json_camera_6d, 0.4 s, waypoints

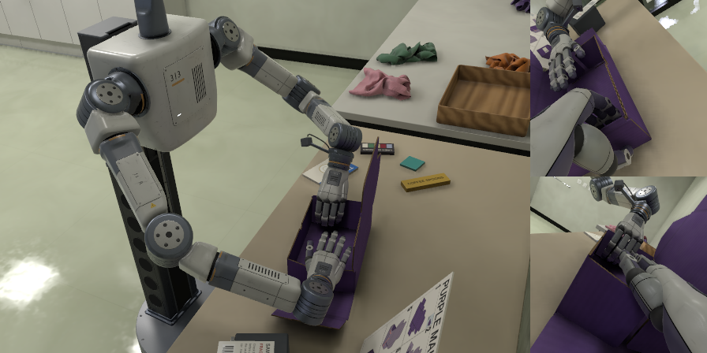R 135 242 1302, 11 40 91, 30 -88 36, 29, tips 54 104 74, 27 144 97, 4 153 102, -18 145 97, -39 121 88. L 161 106 1459, -4 81 59, 30 -55 78, 30, tips 15 -27 123, 21 -71 125, 4 -72 124, -13 -72 122, -28 -70 109. Base. Camera 964, -7 -82 -57
{"right": {"position": [0.135, 0.242, 1.302], "rotation": [-0.947, -0.236, 0.216, 0.302, -0.883, 0.358], "gripper": 0.029, "thumb": [0.054, 0.104, 0.074], "index": [0.027, 0.144, 0.097], "middle": [0.004, 0.153, 0.102], "ring": [-0.018, 0.145, 0.097], "little": [-0.039, 0.121, 0.088]}, "left": {"position": [0.161, 0.106, 1.459], "rotation": [-0.952, -0.212, 0.221, 0.303, -0.553, 0.776], "gripper": 0.030, "thumb": [0.015, -0.027, 0.123], "index": [0.021, -0.071, 0.125], "middle": [0.004, -0.072, 0.124], "ring": [-0.013, -0.072, 0.122], "little": [-0.028, -0.070, 0.109]}, "base": [0.000, 0.000, 0.000]}

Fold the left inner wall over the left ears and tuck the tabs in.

{"right": {"position": [0.132, 0.250, 1.310], "rotation": [-0.946, -0.244, 0.212, 0.306, -0.887, 0.345], "gripper": 0.028, "thumb": [0.050, 0.106, 0.073], "index": [0.027, 0.143, 0.097], "middle": [0.004, 0.154, 0.101], "ring": [-0.018, 0.145, 0.097], "little": [-0.040, 0.123, 0.085]}, "left": {"position": [0.163, 0.107, 1.465], "rotation": [-0.953, -0.211, 0.217, 0.300, -0.563, 0.770], "gripper": 0.010, "thumb": [0.016, -0.034, 0.122], "index": [0.021, -0.065, 0.124], "middle": [0.004, -0.067, 0.124], "ring": [-0.013, -0.070, 0.121], "little": [-0.028, -0.067, 0.109]}, "base": [0.000, 0.000, 0.000]}
